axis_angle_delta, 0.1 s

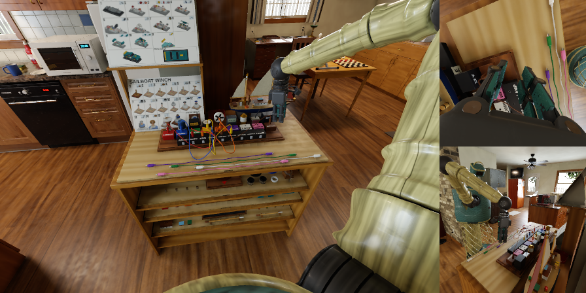R 657 -691 165, -4 -17 -98, -57 82 -12, 32. Base. Head -29 39. Camera 124 -61 620, 67 -37 -64, -49 -87 -1

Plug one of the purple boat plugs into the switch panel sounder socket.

position: -2.0 3.5 -1.1; rotation: -0.68 0.72 0.15 9.8; gripper: 4.0
